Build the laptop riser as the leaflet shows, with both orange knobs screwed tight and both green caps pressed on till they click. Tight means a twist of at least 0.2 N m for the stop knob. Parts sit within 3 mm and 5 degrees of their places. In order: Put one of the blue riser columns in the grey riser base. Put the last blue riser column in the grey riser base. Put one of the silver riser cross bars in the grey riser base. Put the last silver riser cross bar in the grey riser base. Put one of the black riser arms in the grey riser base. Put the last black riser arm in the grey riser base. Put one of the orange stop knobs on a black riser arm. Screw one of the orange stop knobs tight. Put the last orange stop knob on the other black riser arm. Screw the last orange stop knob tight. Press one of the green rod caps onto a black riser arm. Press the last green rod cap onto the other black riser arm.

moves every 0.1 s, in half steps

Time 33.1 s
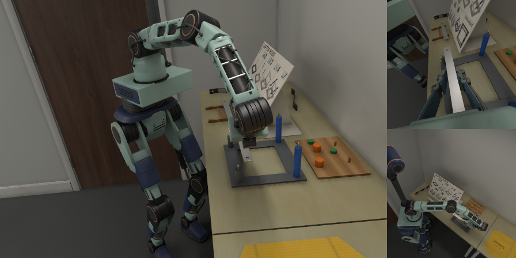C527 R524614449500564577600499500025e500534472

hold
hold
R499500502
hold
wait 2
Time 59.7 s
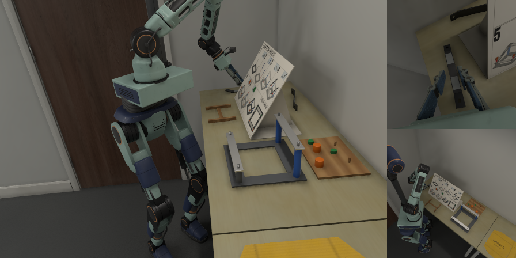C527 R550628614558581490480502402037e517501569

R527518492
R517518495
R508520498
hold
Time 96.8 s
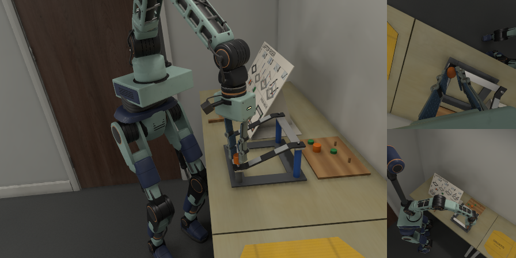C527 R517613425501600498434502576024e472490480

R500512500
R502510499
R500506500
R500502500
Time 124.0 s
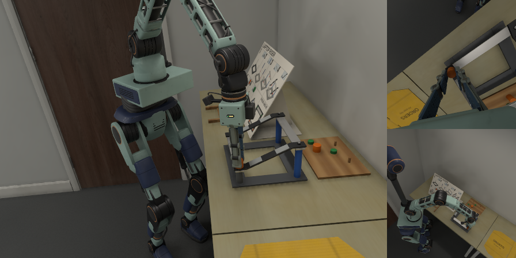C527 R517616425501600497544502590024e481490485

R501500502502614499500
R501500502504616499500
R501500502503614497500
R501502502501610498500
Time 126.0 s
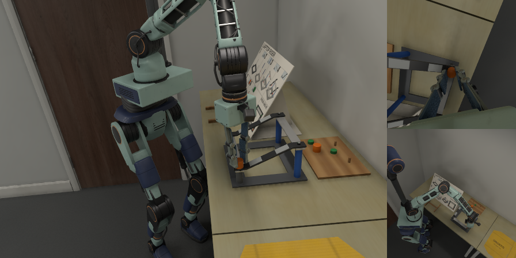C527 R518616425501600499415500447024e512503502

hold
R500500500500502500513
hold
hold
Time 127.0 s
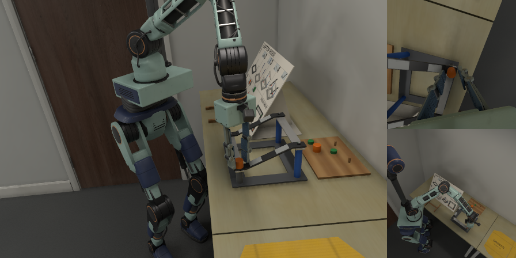C527 R517616425501600499414500448037e512503502

R502454501500494500500
R511448507500470500500
R522456512501444502500
R531470513501428502500
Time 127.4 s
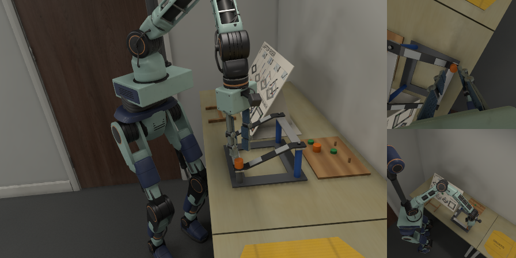C527 R520606426501600499428500431037e509497505

R534484515500418500500
R534492515500416500500
R534492517500414500500
R534492517500414500500
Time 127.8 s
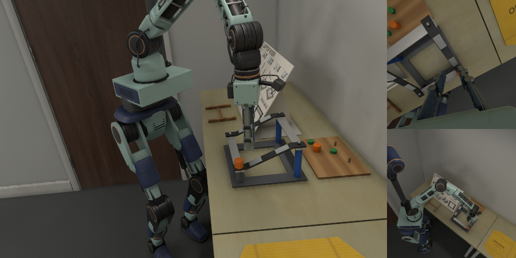C527 R527604429500600499482499402037e506493506

R532494515500416500500
R534496515500416500500
R534496517500416500500
R534498517500414500500
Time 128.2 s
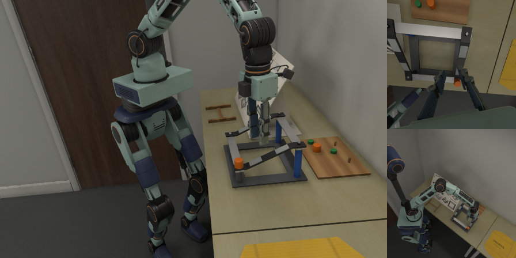C527 R535603433500600500544500410037e504492505

R534498515500414500500
R534500515500416500500
R534500515502416499500
R534500517501416498500
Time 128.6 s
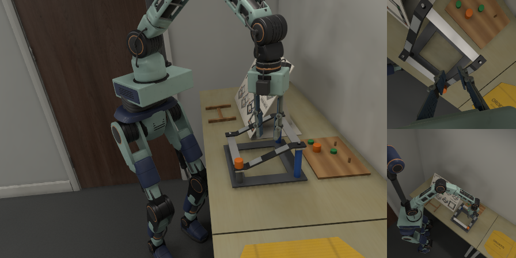C527 R542602436500600500589500455037e502491503

R532500517499416498500e499502498
R534500517499414498500
R534500517500416500500
R532500515500416500500
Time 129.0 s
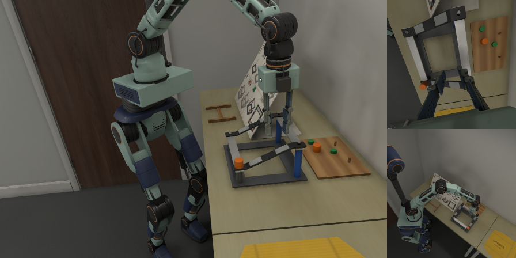C527 R549602439500600500600500509037e502492502

R534500515500414500500
R534500515500416500500
R534500517499416498500
R532502517499416498500
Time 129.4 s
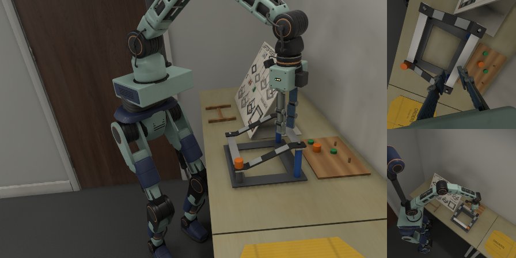C527 R557602443500600500570500572037e502494500

R534500515499414498500
R534500515500414500500
R534500515500414500500
R534502517499416498500
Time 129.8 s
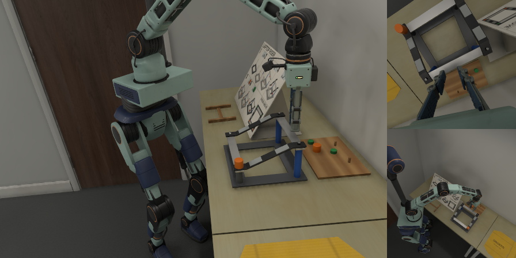C527 R563602446500600500520500598037e502496497

R534502517499416498500
R534504515499416498500
R534506515500414500503
R534510517500414500500
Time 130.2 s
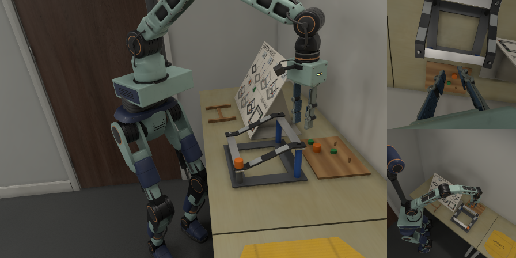C527 R571603449500600500458500591037e504500494

R534512517499414498505
R534514515499414498500
R534516515499416498500
R534518517499416498500
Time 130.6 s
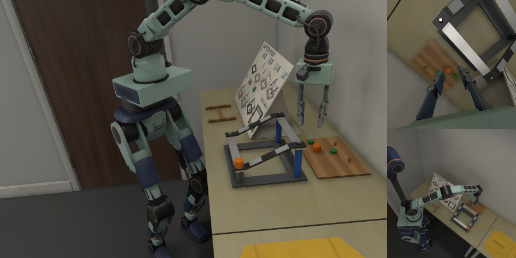C527 R578606452500600500412500547042e506506492

R534520517500416500503
R529532514500426500500
R524544511499442498500
R512546507499466498500
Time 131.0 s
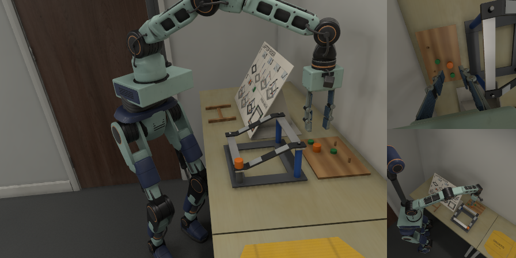C527 R585612456500600500400500491045e510514490

R505540503499486498500
R502526499
R500510500500500500500
hold
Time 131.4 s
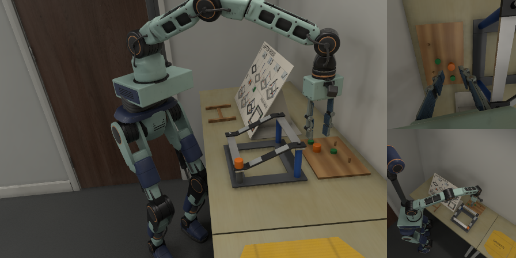C527 R586619456500600500402500481045e511517489

R500498500
R500502500500500500496
R501518498
R501534496499500498495
R501540496
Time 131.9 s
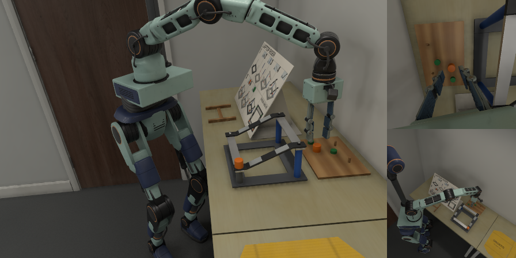C527 R586622456500600500402500480045e512519489

R499534498500502500500
R502530499
R500528500
R499516498
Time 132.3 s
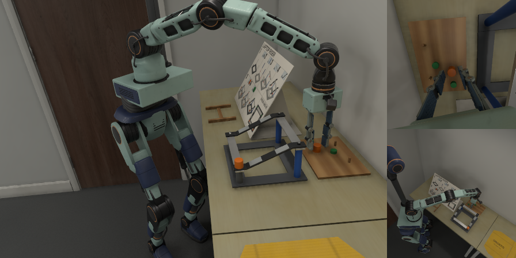C527 R586629456500600500402500481040e513523488

hold
R500500500
R500500500498500501460
hold
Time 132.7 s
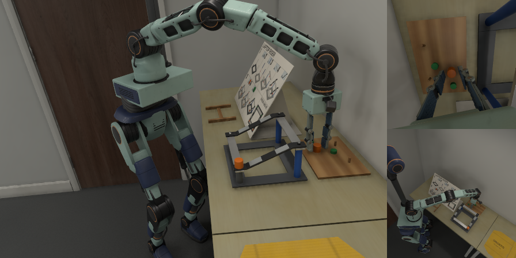C527 R586630455500600499402500481040e513523488

hold
hold
hold
hold
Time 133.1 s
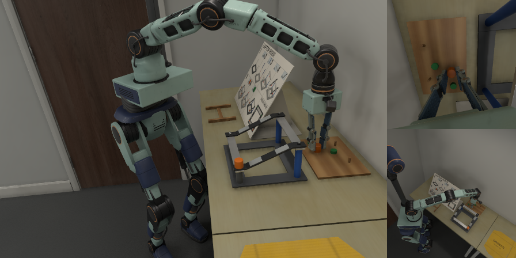C527 R586630455500600499402500481024e513523488

hold
hold
R500476500
R500452500
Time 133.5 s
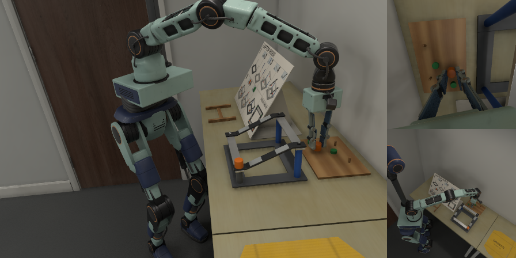C527 R586627455500600499402500481024e513522489

R496436501
R492432502
R485424505
R474418510
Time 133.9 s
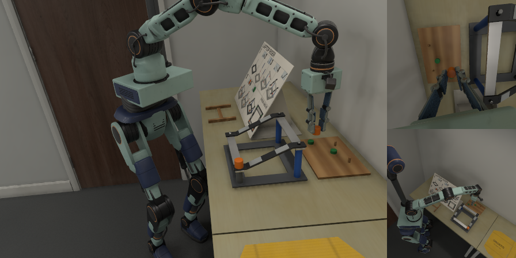C527 R584611456500600499402500481024e509512490

R457418517
R439424521
R420446526
R407474530
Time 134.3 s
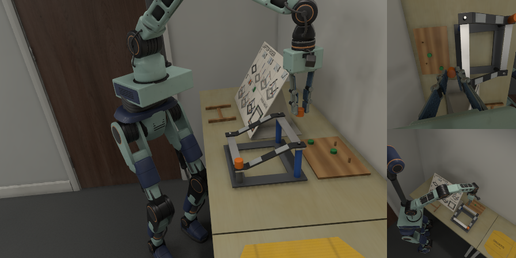C527 R570598461501600498402501481024e497494493

R402492534e435428526
R398498535e438436529
R398500535e438444531
R400500535
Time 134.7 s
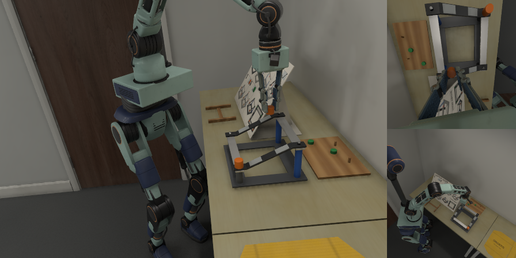C527 R548597469501600499402501481024e483480500

R400500535
R398502535
R399510533
R405522531
